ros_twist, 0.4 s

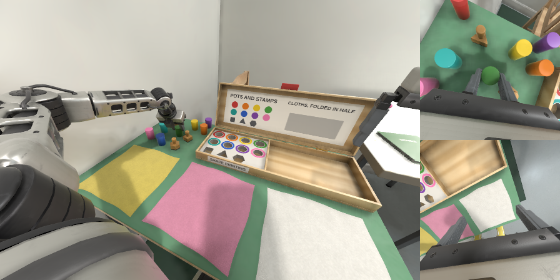R 452 -112 249, 0 0 -100, 0 -100 0, 110. L 497 525 47, 45 21 -87, 42 -91 0, 37. Base. Head 36 36. Camera 111 51 403, 65 48 -59, 59 -81 0

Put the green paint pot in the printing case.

right_twist: {linear: {x: 0.000, y: 0.000, z: 0.000}, angular: {x: 0.00, y: 0.00, z: 0.00}}
right_gripper: {position: 0.110}
left_twist: {linear: {x: 0.000, y: 0.001, z: 0.062}, angular: {x: 0.00, y: 0.00, z: 0.00}}
left_gripper: {position: 0.032}
cmd_vel: {linear: {x: 0.000, y: 0.000}, angular: {z: 0.000}}
head: {pan: 0.00, tilt: 0.00}
